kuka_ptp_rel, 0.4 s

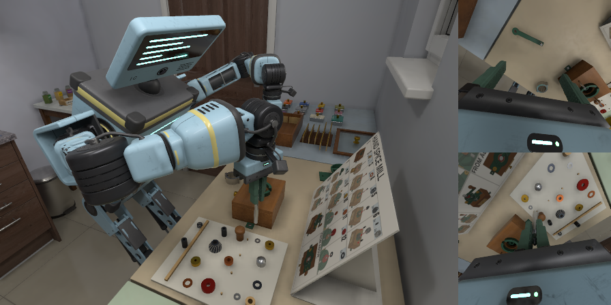R joints 137 31 -95 87 105 -96 85, 553 -165 180, -1 -1 -100, -50 -87 1, 9. L joints 151 52 -107 111 110 -91 86, 464 259 182, 0 -1 -100, 50 -87 0, 110. Torso joints 372. Base. Camera 704 -645 577, -37 80 -48, 91 41 -3

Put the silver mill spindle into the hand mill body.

R: PTP_REL {A1 -0.86, A2 -11.90, A3 2.70, A4 -0.98, A5 0.81, A6 0.70, A7 -6.54}
R: GRIP(0.3)
